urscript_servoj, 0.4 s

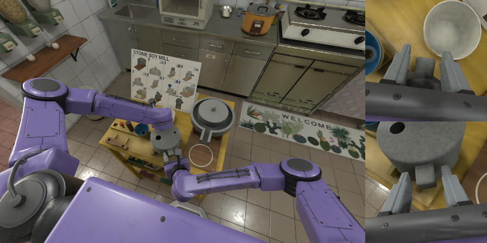R joints 61 8 67 113 -29 86 67, 342 150 82, 64 51 -57, 62 -79 0, 46. L joints 92 52 58 117 17 90 92, 491 267 89, 43 33 -84, 62 -79 0, 46. Torso joints 820. Base. Head 18 56. Camera 118 23 724, 53 17 -83, 31 -95 0
servoj([1.0692, 0.1475, 1.1639, 1.9662, -0.5081, 1.4929, 1.1637]) # right
rq_move(130) # right
servoj([1.5977, 0.9138, 1.0152, 2.0498, 0.2927, 1.5671, 1.6052]) # left
rq_move(130) # left
set_torso([0.820])
set_base([0.000, 0.000, 0.0000])
set_head([0.3157, 0.9761])

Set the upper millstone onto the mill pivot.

servoj([1.0688, 0.1478, 1.1644, 1.9646, -0.5066, 1.4899, 1.1639]) # right
rq_move(238) # right
servoj([1.5962, 0.9129, 1.0156, 2.0456, 0.2946, 1.5656, 1.6037]) # left
rq_move(239) # left
set_base([0.000, 0.000, 0.0003])
set_head([0.3141, 0.9760])
